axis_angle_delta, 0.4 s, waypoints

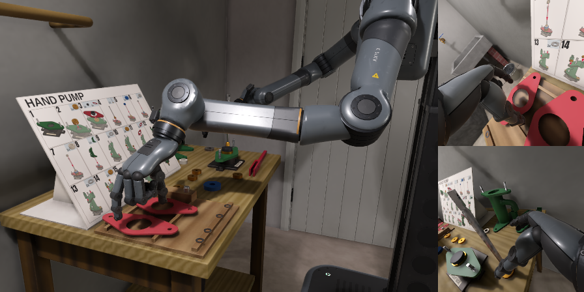R 567 13 71, -19 75 -64, 97 24 -1, 96, tips 17 -13 122, 29 106 123, 6 107 125, -18 107 121. L 467 612 47, -2 -2 -100, -28 -96 2, 55, tips 16 2 124, 28 -95 125, 6 -44 75, -13 -40 67. Base. Camera 98 1086 326, 39 -88 -26, -91 -41 1

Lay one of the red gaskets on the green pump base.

right position: 0.0 0.0 0.1; rotation: -0.77 0.23 -0.60 0.2; thumb: 0.0 0.0 0.0; index: 0.0 0.0 0.0; middle: 0.0 0.0 0.0; ring: 0.0 0.0 0.0
left position: 0.0 0.6 -0.4; rotation: 0.54 -0.49 0.68 0.9; gripper: 5.4; thumb: 0.0 0.0 0.0; index: 0.0 0.0 0.1; middle: 0.0 0.0 0.0; ring: 0.0 0.0 0.0
base: 0.0 0.0 0.0
